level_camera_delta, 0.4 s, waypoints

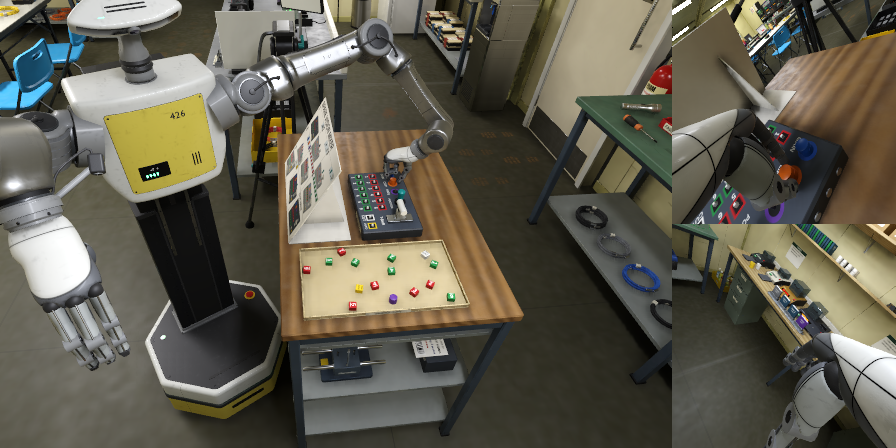R -299 476 312, 0 100 0, 57 0 -82, 104, tips 9 -10 133, 25 112 135, 7 113 135, -11 113 131. L 222 837 1116, -3 100 0, 93 3 -38, 10, tips 16 -32 134, 17 -69 135, 7 -49 67, -11 -47 60. Base. Camera 899, 2 69 73, 100 -3 0

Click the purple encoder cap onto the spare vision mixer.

R500500500 L500482498500500500514t498510501i499489500m500503511r500503509 B500500500
